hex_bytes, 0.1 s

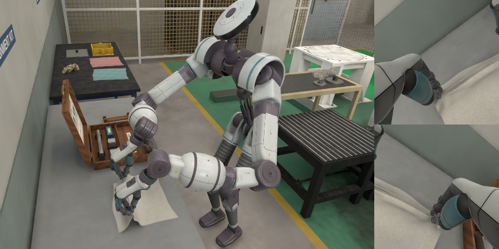R -262 872 1051, -1 100 0, -95 -1 -30, 0, tips 22 48 153, 31 64 155, 5 58 153. L -196 874 839, -1 100 -1, 95 2 30, 0, tips 20 -49 153, 29 -59 154, 7 -60 153. Base. Camera 950, 2 49 87, 100 -4 0

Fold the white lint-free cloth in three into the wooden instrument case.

7D57FF6F57D97FE7F5FFF8008008008008008008008008008267FF6F681C7F67FFFFF800800800800800800800800800800800800
